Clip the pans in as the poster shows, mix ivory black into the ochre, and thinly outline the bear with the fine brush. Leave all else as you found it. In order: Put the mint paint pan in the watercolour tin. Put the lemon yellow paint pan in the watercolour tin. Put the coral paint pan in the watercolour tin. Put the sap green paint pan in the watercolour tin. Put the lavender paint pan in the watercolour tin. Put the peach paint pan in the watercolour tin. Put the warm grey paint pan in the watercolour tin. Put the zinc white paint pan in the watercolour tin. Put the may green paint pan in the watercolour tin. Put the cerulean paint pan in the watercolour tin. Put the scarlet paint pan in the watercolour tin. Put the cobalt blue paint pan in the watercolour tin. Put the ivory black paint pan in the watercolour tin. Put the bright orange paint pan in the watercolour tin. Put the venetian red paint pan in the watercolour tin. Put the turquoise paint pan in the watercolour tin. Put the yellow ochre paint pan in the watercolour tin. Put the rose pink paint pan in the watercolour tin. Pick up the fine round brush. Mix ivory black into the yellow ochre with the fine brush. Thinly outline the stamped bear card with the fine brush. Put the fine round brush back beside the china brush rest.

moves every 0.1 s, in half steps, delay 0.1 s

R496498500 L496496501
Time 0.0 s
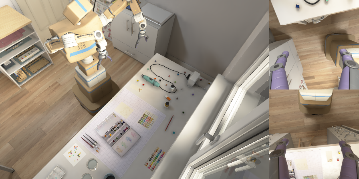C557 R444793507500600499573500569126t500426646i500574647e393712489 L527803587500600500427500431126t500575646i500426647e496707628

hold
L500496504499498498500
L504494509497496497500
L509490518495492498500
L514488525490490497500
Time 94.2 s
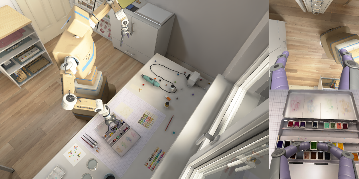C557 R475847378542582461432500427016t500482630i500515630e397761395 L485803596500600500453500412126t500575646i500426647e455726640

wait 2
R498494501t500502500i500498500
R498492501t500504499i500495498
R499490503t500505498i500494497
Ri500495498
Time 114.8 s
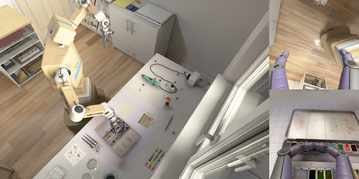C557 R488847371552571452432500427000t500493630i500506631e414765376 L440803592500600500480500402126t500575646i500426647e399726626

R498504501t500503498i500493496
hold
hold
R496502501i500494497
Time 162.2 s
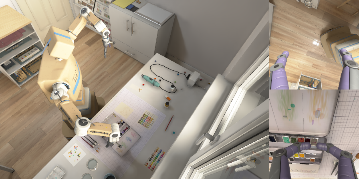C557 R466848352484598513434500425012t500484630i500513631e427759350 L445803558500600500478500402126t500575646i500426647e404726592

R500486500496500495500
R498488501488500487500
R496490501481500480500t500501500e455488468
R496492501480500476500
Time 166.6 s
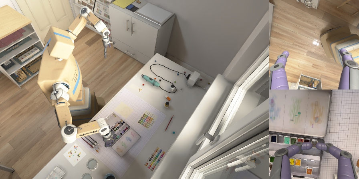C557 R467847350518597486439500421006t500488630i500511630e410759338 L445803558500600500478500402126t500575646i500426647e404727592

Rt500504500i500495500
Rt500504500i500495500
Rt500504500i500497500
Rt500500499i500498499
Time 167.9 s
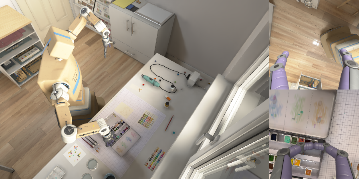C557 R467848351519597487444500417000t500493629i500505630e410760338 L445803558500600500478500402126t500575646i500426647e404727592

hold
Ri500496498
Rt500503499i500495498
R498498501
R498486501t500501500i500497499
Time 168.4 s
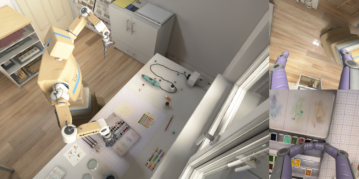C557 R467848351519597487444500417000t500493629i500505630e410760338 L445803558500600500478500402126t500575646i500426647e404727592

R498472501t500497500i500503500
R496458501t500495500i500506500
R496452501t500495500i500507500
R498452501t500495500i500507500
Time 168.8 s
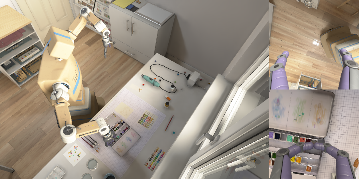C557 R467844351519597487444500417001t500490630i500507630e408759338 L445803558500600500478500402126t500575646i500426647e404727592

R498454501t500495500i500506500
R499458503
R499464503
R499478503
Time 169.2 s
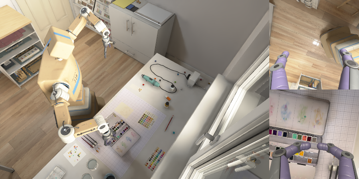C557 R467835351519597487444500417014t500484630i500515630e407757338 L445803558500600500478500402126t500575646i500426647e404727592

R498490501
hold
hold
B501499503
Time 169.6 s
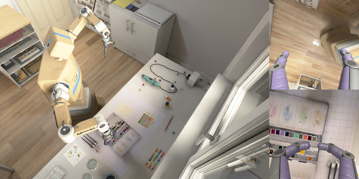C557 R467832351519597487444500417016t500483630i500516630e408756338 L445803558500600500478500402126t500575646i500426647e404727592

B505498511
B512497522
B519496533
B526494545
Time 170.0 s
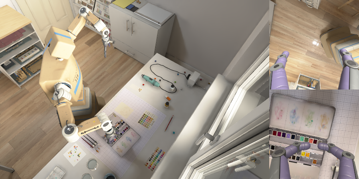C557 R478832356520597488448500414016t500483630i500516630e420756340 L444803562500600500484500401126t500575646i500426647e402727593

B531493556
B536492565
B540491571
B545491578
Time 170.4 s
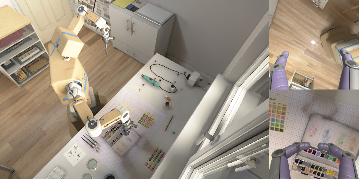C557 R507832374521597491462500408016t500483630i500516630e446756347 L443803572500600500499500400126t500575646i500426647e397727596

B546491580
B547491583
B547491584
B546491582
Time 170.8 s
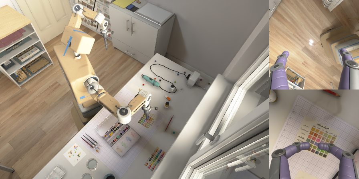C557 R545832409523597496484500401016t500483630i500516630e491756369 L437803587500600500522500402126t500575646i500426647e387727601

B543491576
B540491570
B537492565
B531494555
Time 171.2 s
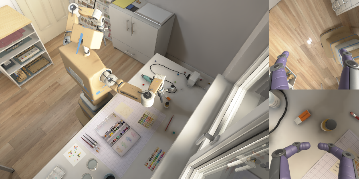C557 R573832449523597501505500400016t500483630i500516630e530756399 L429803600500600500542500409126t500575646i500426647e377727602

B525495546
B519495534
B513496523
hold
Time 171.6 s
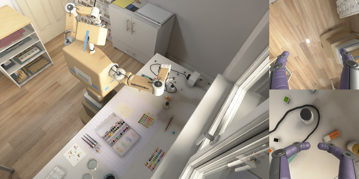C557 R584832474523597504517500402016t500483630i500516630e549756422 L423803607500600500553500415126t500575646i500426647e370727602

hold
hold
hold
hold
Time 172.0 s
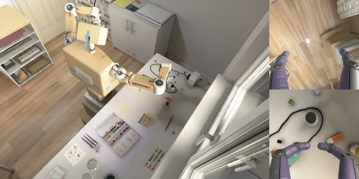C557 R585832476523597504518500402016t500483630i500516630e551757425 L422803607500600500554500416126t500575646i500426647e369726602

hold
hold
hold
R512488502502492499500i500501500
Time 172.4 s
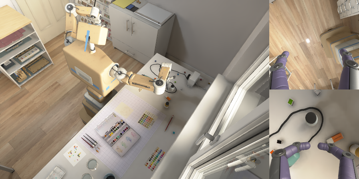C557 R585832476523597504518500402016t500483630i500516630e551756425 L423803607500600500554500416126t500575646i500426647e370727602

R527484504504484499500t500499500i500502500
R551486508505474496500
R569490511506466493500t500498500i500502500
R581492513506460493500
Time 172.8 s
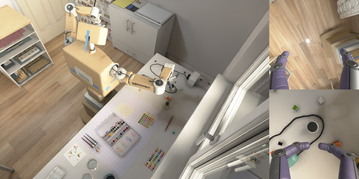C557 R592831477523597509531502405018t500482630i500517630e551756425 L423803607500600500554500416126t500575646i500426647e370727602

R583494514508460493500t500498500i500502500
R582496512507460491500
R582498512508462488500t500498500i500502500
R569504511506466489500e513490542
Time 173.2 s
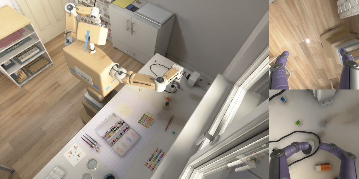C557 R610830480522595521557504418022t500480630i500519630e553756430 L423803607500600500554500416126t500575646i500426647e370727602

R556508510506472489500e508478542
R549512509506474487500t500499500i500501500e506476541
R543534504506472487500i500501500e509500538
R533556502504472488500e510528535
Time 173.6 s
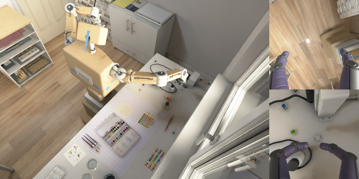C557 R623835483524592530574503433025t500479630i500521631e556752441 L423803607500600500554500416126t500575646i500426647e370726602

R517562500503478490500
R504550499504488494500
R497528499503494497500
R495508498501498497500
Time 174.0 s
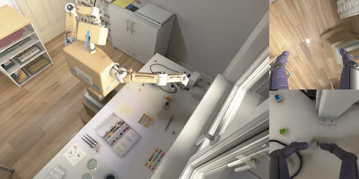C557 R626845483524591534581501441026t500479630i500521631e557758443 L423803607500600500554500416126t500575646i500426647e370727602

hold
R496496500
R496500500
R496510501
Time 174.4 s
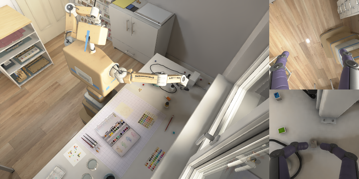C557 R625846483525591534581500442026t500479630i500521631e556759443 L423803607500600500554500416126t500575646i500426647e370727602

R497520503500498500500
R496522501
R497518499
R497508499
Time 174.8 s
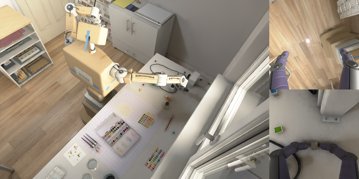C557 R625850483524591535582500443026t500479630i500521631e557761445 L423803607500600500554500416126t500575646i500426647e370727602

hold
hold
Rt500505501i500496501
hold
Ri500495500
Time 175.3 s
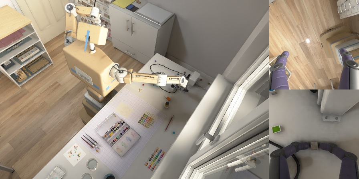C557 R626851483524591535582500443022t500481630i500519630e557763445 L423803607500600500554500416126t500575646i500426647e370727602

Rt500503500i500495500
Ri500495500
Rt500502500i500495500
Rt500499500i500499500
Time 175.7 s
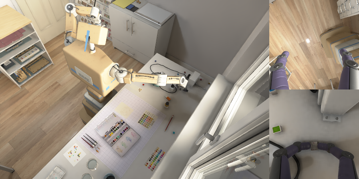C557 R626851484524591535582500443013t500485630i500514631e557763445 L423803607500600500554500416126t500575646i500426647e370727602

Ri500499499
Ri500500499
Rt500501500i500498500
Ri500498500
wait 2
R493480499500506500500
R487460499500512500500
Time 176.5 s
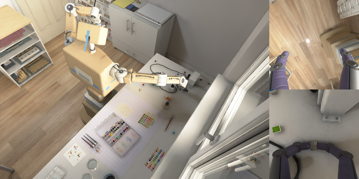C557 R626851483524591535582500443013t500484630i500514630e557763445 L423803607500600500554500416126t500575646i500426647e370727602

R472436500500522500500e493460455
R457420500500528500500e486470437
R452416498500532500500e483480436
R454422497498530501500e485488452
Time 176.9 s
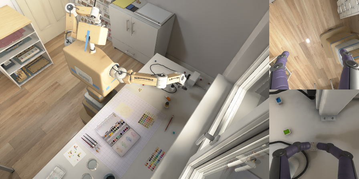C557 R621840483529590531573500432013t500484630i500514631e555756435 L423803607500600500554500416126t500575646i500426647e370727602

R463440500498526501500e490486476
R474458500498518501500e496494489
R485476500501510502500
hold
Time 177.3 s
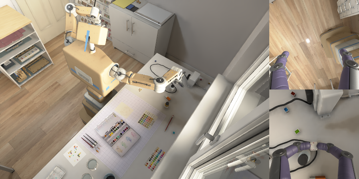C557 R614828483535590525560500420013t500484630i500514631e552754427 L423803607500600500554500416126t500575646i500426647e370727602

hold
hold
hold
B499502495
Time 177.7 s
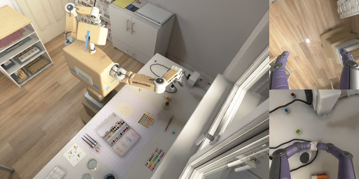C557 R613827483534591525558501419013t500484630i500514631e552754427 L423803607500600500554500416126t500575646i500426647e370727602

B497505487
B495509477
R496494500499500498500 B494513468
B492517457
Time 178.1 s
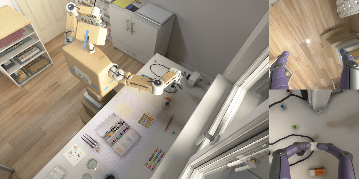C557 R610827475535591524555500416013t500484630i500514631e548754423 L425803607500600500550500413126t500575646i500426647e371727604

B490521448
B488524440
B487527433
B486528429
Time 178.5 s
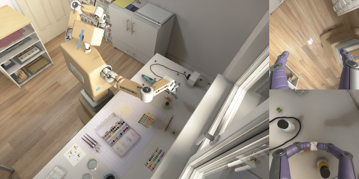C557 R596827449539590517541500409013t500484630i500514631e528754408 L434803608500600500536500407126t500575646i500426647e379727613

B485531423
B485532420
B484535414
R496494501 B484535414
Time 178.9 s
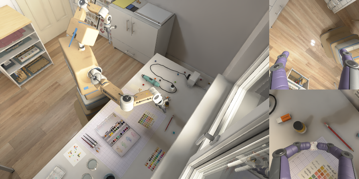C557 R565827411542590507517500401013t500484630i500514631e485754387 L448803606500600500511500401126t500575646i500426647e398727625

B483535413
B484534414
B485533419
B485533420
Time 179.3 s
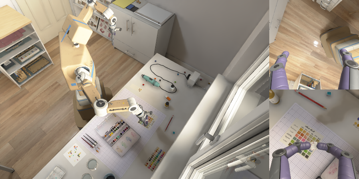C557 R531827386543590498496500400013t500484630i500514631e454754380 L459803601500600500490500401126t500575646i500426647e412727630

B485530425
B487527431
B488525437
B489522445
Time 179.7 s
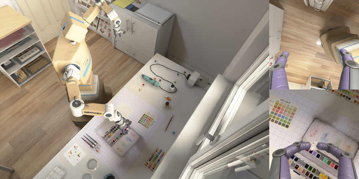C557 R494827369541590489475500403013t500484630i500514631e416754380 L468803595500600500469500405126t500575646i500426647e430727633

B490519453
B492515462
B494511472
B496508482
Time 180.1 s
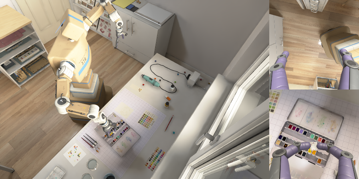C557 R471827363540590484463500407013t500484630i500514631e392754384 L473803590500600500457500410126t500575646i500426647e441727632

B499504492
hold
hold
hold
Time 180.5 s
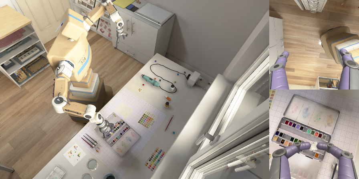C557 R467827362539590483461500408013t500484630i500514631e387754386 L475803589500600500455500411126t500575646i500426647e444727632

hold
hold
hold
R491510510500510500500
